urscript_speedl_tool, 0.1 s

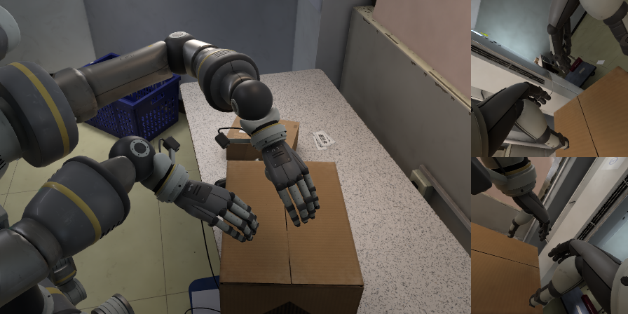R -10 559 518, 37 93 6, 86 -32 -40, 72, tips 12 -3 105, 18 81 105, 3 81 106, -11 82 103, -23 79 90. L 95 558 557, 32 94 -12, -25 20 95, 71, tips 12 3 104, 18 -81 105, 3 -81 105, -11 -82 103, -23 -82 89. Camera 878, 0 62 78, 100 1 0

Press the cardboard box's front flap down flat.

speedl(in_tool([-0.001, -0.003, -0.008, 0.00, 0.00, 0.00]), a=5) # right
rq_move(0) # right
set_thumb([-0.001, -0.009, -0.004]) # right
set_index([0.000, 0.000, 0.000]) # right
set_middle([0.000, 0.011, 0.001]) # right
set_ring([0.000, 0.011, -0.004]) # right
set_little([-0.004, 0.025, -0.013]) # right
speedl(in_tool([0.005, 0.005, -0.012, 0.00, 0.00, 0.00]), a=5) # left
rq_move(0) # left
set_thumb([-0.001, 0.012, 0.000]) # left
set_index([0.000, 0.000, 0.000]) # left
set_middle([0.000, -0.012, 0.000]) # left
set_ring([0.000, -0.019, 0.001]) # left
set_little([-0.001, -0.010, -0.006]) # left
